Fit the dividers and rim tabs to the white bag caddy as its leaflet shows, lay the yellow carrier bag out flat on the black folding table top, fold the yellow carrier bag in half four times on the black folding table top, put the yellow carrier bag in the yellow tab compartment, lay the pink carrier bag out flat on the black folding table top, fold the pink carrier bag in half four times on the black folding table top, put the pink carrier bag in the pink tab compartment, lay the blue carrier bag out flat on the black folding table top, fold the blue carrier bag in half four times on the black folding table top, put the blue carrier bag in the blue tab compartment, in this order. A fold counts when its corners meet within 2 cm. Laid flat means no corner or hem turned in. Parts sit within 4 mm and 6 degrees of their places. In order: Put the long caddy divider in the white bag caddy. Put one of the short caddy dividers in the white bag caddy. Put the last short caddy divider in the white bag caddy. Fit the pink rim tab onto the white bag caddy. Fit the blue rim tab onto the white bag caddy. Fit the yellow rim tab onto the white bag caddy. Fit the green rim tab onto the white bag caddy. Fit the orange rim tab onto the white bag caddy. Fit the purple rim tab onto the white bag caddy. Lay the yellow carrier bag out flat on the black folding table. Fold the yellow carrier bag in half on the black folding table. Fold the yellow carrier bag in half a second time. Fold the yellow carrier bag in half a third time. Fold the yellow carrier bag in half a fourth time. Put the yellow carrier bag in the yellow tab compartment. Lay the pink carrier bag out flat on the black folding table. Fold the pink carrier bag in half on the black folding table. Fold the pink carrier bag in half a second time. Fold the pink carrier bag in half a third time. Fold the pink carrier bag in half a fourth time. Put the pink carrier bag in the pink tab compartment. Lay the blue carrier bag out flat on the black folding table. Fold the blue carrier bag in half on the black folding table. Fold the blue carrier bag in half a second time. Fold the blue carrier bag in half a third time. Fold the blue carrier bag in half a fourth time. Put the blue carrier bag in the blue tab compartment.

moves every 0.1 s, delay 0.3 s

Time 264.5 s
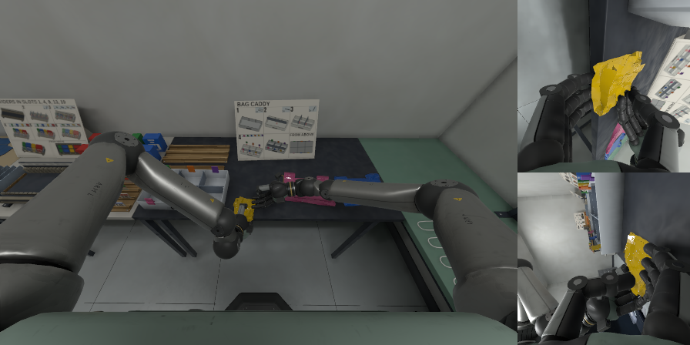C548 R490646352402520498520598500020t500527611i523565647m500565647r477565647e603583305 L484665335513570570499429571050t500547645i523478647m500480647r477481647e421564320 E500549

L500499497t500498500i500501501m500502501r500502500
Lt500498500i500503501m500502501
Lt500496501i500503501
Lt500492500
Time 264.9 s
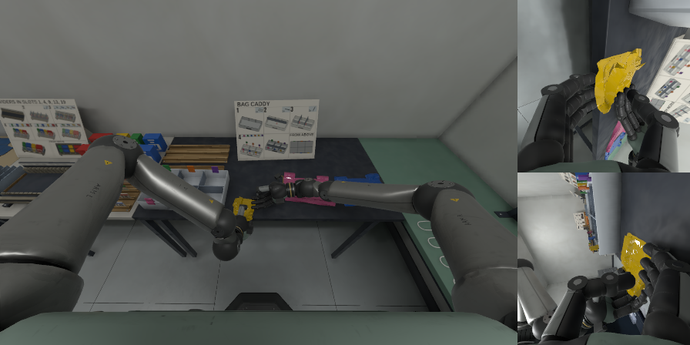C548 R490647353402520498520598500019t500527611i523565647m500564647r477564647e603584305 L484664334513570570499429571043t500544645i523482646m500483646r477485646e420565319 E500549

Lt500489500
Lt500488500
Lt500493500i500503500m500503500r500503500
Lt500497502
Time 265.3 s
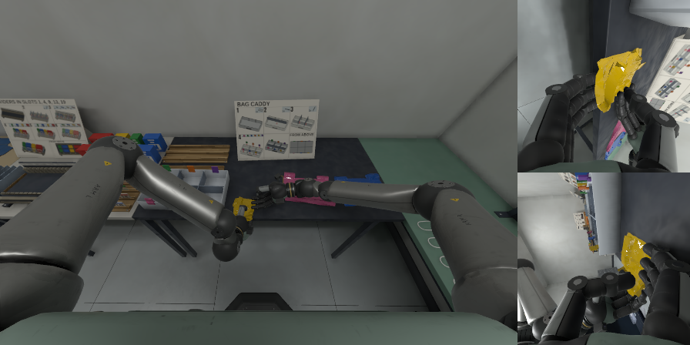C548 R490647353402520498520598500019t500527611i523564647m500564647r477564647e603584305 L484664333513570570499429571037t500539645i523485647m500485647r477485647e420566319 E500549

Lt500497501m500504499
Lt500497501i500504499m500504499r500503500
Lt500495500i500505498m500504499
Lt500495500i500506498m500504499
